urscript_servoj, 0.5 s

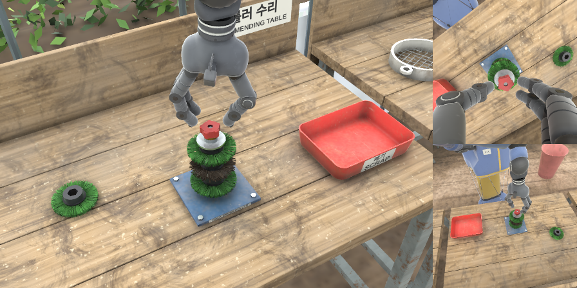R joints 127 27 -113 105 -75 25 128, 758 -88 217, 10 2 -99, 79 61 9, 44, tips 0 -33 175, 15 34 177, -15 34 177. Torso joints 540. Base. Camera 245 347 746, 56 -49 -67, -68 -73 -4
servoj([2.2198, 0.4725, -1.9660, 1.8268, -1.3027, 0.4320, 2.2335])
rq_move(181)
set_thumb([0.000, -0.033, 0.175])
set_index([0.015, 0.034, 0.177])
set_middle([-0.015, 0.034, 0.177])
set_torso([0.540])
set_base([0.000, 0.000, 0.0000])

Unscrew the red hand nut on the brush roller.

servoj([2.2219, 0.4161, -2.0701, 1.7686, -1.2484, 0.5252, 2.1758])
rq_move(171)
set_thumb([0.000, -0.037, 0.177])
set_index([0.015, 0.036, 0.178])
set_middle([-0.015, 0.036, 0.178])
